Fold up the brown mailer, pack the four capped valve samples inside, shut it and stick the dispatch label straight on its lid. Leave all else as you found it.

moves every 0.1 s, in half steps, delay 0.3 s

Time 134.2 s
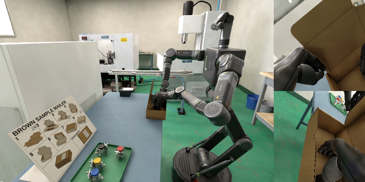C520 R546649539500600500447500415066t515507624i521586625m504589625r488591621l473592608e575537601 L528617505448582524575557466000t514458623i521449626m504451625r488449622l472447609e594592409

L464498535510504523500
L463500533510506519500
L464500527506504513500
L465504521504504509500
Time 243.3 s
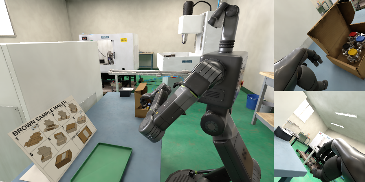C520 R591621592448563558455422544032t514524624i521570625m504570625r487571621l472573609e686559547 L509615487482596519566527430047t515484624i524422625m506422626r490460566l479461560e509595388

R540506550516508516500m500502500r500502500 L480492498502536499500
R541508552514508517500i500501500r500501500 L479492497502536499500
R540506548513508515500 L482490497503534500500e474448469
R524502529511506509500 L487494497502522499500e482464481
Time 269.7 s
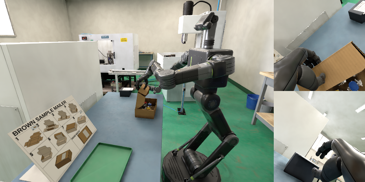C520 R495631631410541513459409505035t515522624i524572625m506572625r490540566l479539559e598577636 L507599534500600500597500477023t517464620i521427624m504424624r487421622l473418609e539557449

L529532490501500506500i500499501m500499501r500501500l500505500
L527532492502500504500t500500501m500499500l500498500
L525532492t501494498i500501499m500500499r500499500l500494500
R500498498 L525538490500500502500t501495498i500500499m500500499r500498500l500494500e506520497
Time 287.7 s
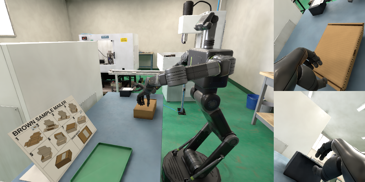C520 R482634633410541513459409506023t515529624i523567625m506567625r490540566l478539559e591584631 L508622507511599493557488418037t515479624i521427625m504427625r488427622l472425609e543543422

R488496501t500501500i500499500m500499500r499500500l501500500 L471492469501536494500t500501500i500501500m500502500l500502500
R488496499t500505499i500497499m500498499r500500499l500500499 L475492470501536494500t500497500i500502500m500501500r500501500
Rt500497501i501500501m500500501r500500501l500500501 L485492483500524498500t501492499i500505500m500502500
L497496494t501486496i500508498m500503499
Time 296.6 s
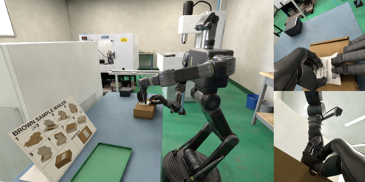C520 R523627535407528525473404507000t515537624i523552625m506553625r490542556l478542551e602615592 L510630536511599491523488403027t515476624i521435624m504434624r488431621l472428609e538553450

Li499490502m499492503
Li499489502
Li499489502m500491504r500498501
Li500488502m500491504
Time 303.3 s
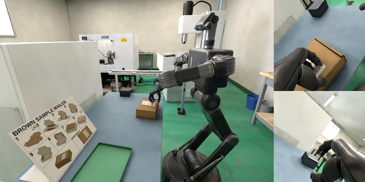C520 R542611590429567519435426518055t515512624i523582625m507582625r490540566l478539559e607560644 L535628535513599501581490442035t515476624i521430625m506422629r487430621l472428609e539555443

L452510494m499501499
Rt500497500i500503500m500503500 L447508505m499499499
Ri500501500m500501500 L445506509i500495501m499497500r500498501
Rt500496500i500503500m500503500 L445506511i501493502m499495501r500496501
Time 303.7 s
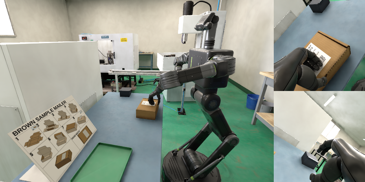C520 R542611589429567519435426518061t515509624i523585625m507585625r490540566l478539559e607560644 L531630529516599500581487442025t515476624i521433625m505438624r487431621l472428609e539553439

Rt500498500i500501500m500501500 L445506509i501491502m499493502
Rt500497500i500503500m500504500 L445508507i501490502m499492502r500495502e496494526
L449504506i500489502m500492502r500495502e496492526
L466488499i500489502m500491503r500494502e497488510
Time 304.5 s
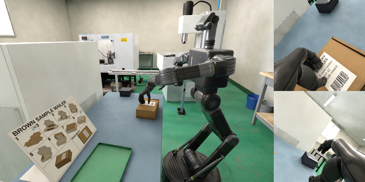C520 R542611590429567519435426518072t515504624i524590625m507591625r490540566l478539559e607560644 L512628533517599500581486443034t515476624i521425626m504428626r488427623l472428609e537549445

L514474433505500512500t500504500i500501500m501499500r500498499l500496500
L512476433505500512500t500505500i500498500m500497500r500496500l500496500
L510478433505500512500t500503500r500498500e524486430
L510478433505500512500t500505500i500496500m500496500r500496500l500496500
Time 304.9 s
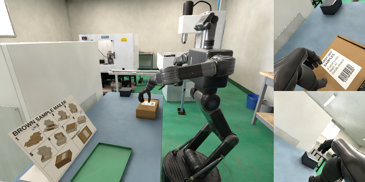C520 R542611589429567519435426518072t515504624i524590625m507591625r490540566l478539559e607560644 L513621523510600502582493443039t515480624i521425625m504426625r488425622l472423609e540546430

L512478433505500512500t500502500i500498500m500498500r500498500l500498500
L512478433505500512500t500505500i500495500m500495500r500495500l501495500
L512478433505500512500t500502500i500498500m500498500r500498500l500498500
L512478433505500512500t500506500i500494500m500494500r500494500l501497500e548494432
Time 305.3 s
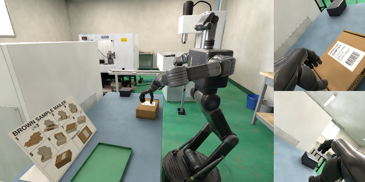C520 R542611590429567519435426518072t515504624i524590625m507591625r490540566l478539559e607560644 L514616509500600506582504443048t515485624i521422626m504422625r488421621l472419609e546544414

L512478433505500512500t500502500i500498500m500498500r500498500l500499500e552492436
L510478433503500512500t500506500i500494500m500494500r500494500l501496500e558494433
L510480437503500512500e560498439
L505488460503500508500m500496500e537498467
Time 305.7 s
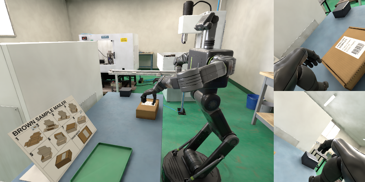C520 R542611590429567519435426518072t515504624i524590625m507591625r490540566l478539559e607560644 L516612495490599510581514443057t514489624i521417626m504417625r488416622l473415609e557543399

L503496484l499498499
hold
hold
Ll500501501
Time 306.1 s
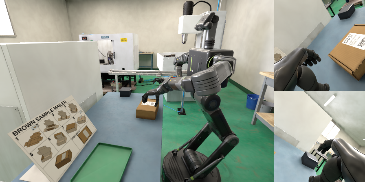C520 R542611589429567519435426518072t515504624i524590625m507591625r490540566l478539559e607560644 L518608484483598512580521444066t514494624i521412626m504412625r488412622l473412609e565543391

L498500498
L496500498l501501501
R502498496 L496502498l500499500
hold
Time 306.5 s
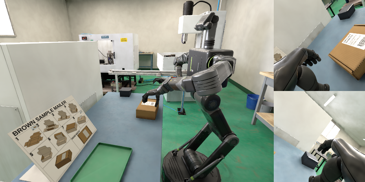C520 R542611590429567519435426518072t515504624i524590625m507591625r490540566l478539559e607560644 L518608485483598512580521444067t514494624i521412626m504412625r488412622l472410609e565543391

L498500498
hold
hold
hold
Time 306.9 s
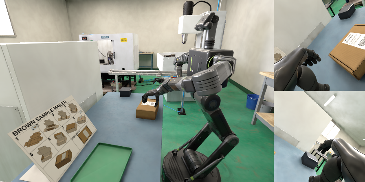C520 R542611589429567519435426518072t515504624i524590625m507591625r490540566l478539559e607560644 L517609484483598512580521444067t514494624i521412626m504412625r488412622l472410609e565543391

hold
hold
hold
hold
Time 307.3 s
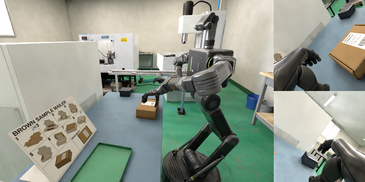C520 R542611589429567519435426518072t515504624i524590625m507591625r490540566l478539559e607560644 L517609484483598512580521444067t514494624i521412626m504412625r488412622l472410609e565543391

hold
hold
hold
hold
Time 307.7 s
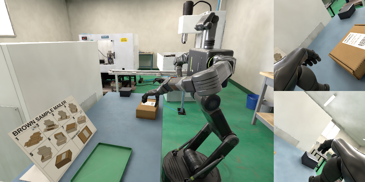C520 R542611589429567519435426518072t515504624i524590625m507591625r490540566l478539559e607560644 L517609484483598512580521444067t514494624i521412626m504412625r488412622l472410609e565543391

done
